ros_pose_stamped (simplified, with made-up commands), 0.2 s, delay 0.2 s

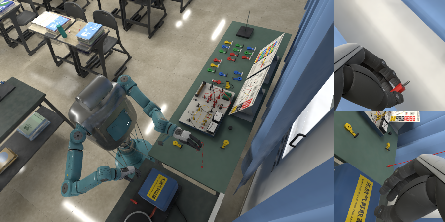R 467 -252 352, 32 -12 -94, 34 94 0, 18, tips 15 30 124, 24 63 126, 6 63 126. L 743 20 591, 81 2 -58, -58 -3 -81, 8, tips 15 -34 125, 24 -57 126, 6 -57 125. Base. Camera 939 -351 1607, -37 40 -84, 84 53 -12
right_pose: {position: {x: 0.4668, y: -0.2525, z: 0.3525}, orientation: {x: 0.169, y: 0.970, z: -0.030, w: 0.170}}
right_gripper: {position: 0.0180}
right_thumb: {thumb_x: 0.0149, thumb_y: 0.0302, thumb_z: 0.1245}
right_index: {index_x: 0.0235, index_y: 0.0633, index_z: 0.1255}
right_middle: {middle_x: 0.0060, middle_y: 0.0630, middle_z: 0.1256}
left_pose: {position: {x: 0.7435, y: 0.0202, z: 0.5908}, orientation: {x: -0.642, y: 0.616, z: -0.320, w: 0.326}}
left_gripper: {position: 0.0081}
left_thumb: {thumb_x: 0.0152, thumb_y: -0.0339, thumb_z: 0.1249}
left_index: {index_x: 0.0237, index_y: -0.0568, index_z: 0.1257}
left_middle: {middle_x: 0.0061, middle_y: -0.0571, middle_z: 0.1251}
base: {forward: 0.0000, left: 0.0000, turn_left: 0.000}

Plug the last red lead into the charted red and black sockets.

right_pose: {position: {x: 0.4672, y: -0.2525, z: 0.3523}, orientation: {x: 0.169, y: 0.970, z: -0.029, w: 0.170}}
right_gripper: {position: 0.0183}
right_thumb: {thumb_x: 0.0143, thumb_y: 0.0304, thumb_z: 0.1248}
right_index: {index_x: 0.0235, index_y: 0.0633, index_z: 0.1256}
right_middle: {middle_x: 0.0059, middle_y: 0.0630, middle_z: 0.1256}
left_pose: {position: {x: 0.7446, y: 0.0037, z: 0.5911}, orientation: {x: -0.636, y: 0.623, z: -0.323, w: 0.321}}
left_gripper: {position: 0.0000}
left_thumb: {thumb_x: 0.0153, thumb_y: -0.0449, thumb_z: 0.1220}
left_index: {index_x: 0.0227, index_y: -0.0514, index_z: 0.1238}
left_middle: {middle_x: 0.0061, middle_y: -0.0541, middle_z: 0.1251}
base: {forward: -0.0008, left: 0.0002, turn_left: 0.020}
